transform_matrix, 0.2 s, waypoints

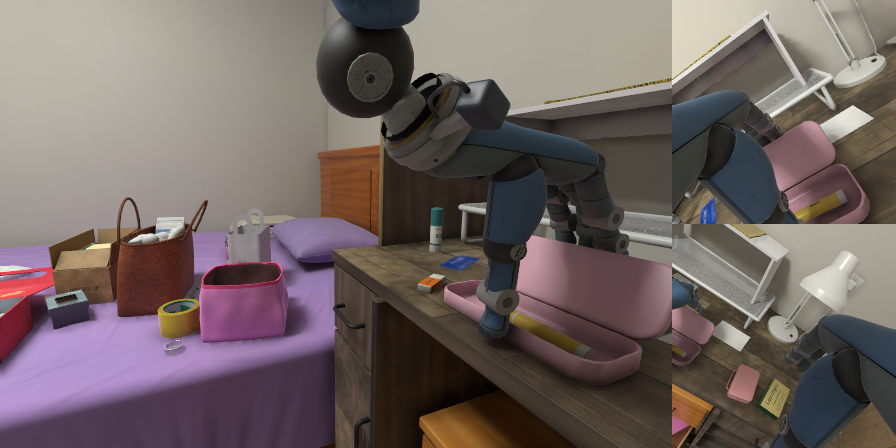R 597 65 1030, 0 0 -100, 100 0 0, 154, tips 26 -17 196, 37 167 199, 7 168 200, -22 168 194. L 761 370 811, 34 0 -94, -94 0 -34, 154, tips 27 18 196, 37 -166 199, 7 -168 200, -22 -169 193. Camera 403 134 941, 36 92 -18, 93 -36 -1
right matrix: 0.000 1.000 -0.001 0.597 1.000 0.000 -0.002 0.065 -0.002 -0.001 -1.000 1.030; gripper: 0.154; thumb: 0.026 -0.017 0.196; index: 0.037 0.167 0.199; middle: 0.007 0.168 0.200; ring: -0.022 0.168 0.194
left matrix: -0.003 -0.939 0.343 0.761 -1.000 0.003 -0.002 0.370 0.001 -0.343 -0.939 0.811; gripper: 0.154; thumb: 0.027 0.018 0.196; index: 0.037 -0.166 0.199; middle: 0.007 -0.168 0.200; ring: -0.022 -0.169 0.193

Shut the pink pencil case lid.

right matrix: 0.000 1.000 -0.002 0.597 1.000 0.000 -0.002 0.065 -0.002 -0.002 -1.000 1.029
left matrix: -0.003 -0.938 0.346 0.759 -1.000 0.003 0.000 0.371 -0.001 -0.346 -0.938 0.811; thumb: 0.027 0.016 0.197; index: 0.037 -0.165 0.199; middle: 0.007 -0.166 0.200; ring: -0.022 -0.166 0.193
